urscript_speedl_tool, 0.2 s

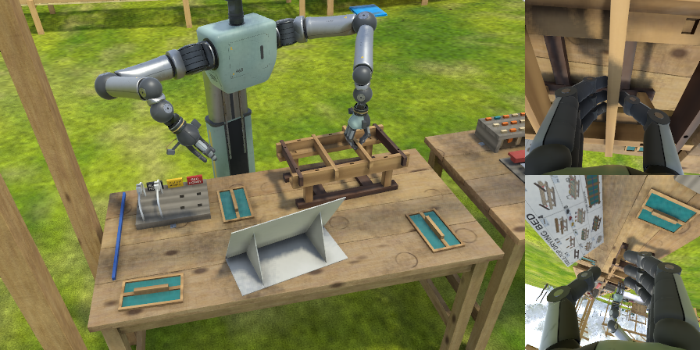R -237 869 1331, 58 82 4, -48 29 83, 34, tips 0 -27 145, 23 25 146, 0 25 146, -23 25 146. L 350 1051 1651, -3 100 0, 97 3 22, 10, tips 0 15 144, 23 -13 146, 0 -13 146, -23 -12 146. Base. Camera 1251, -3 59 81, 100 6 0

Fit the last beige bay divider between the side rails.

speedl(in_tool([0.000, 0.000, 0.000, 0.00, 0.00, 0.00]), a=5) # right
rq_move(187) # right
set_thumb([0.000, 0.000, 0.000]) # right
set_index([0.000, 0.000, 0.000]) # right
set_middle([0.000, 0.000, 0.000]) # right
set_ring([0.000, 0.000, 0.000]) # right
speedl(in_tool([0.001, 0.010, 0.006, 0.00, 0.00, 0.00]), a=5) # left
rq_move(255) # left
set_thumb([0.000, 0.000, 0.000]) # left
set_index([0.000, 0.000, 0.000]) # left
set_middle([0.000, 0.000, 0.000]) # left
set_ring([0.000, 0.000, 0.000]) # left
set_base([0.000, 0.000, 0.00])
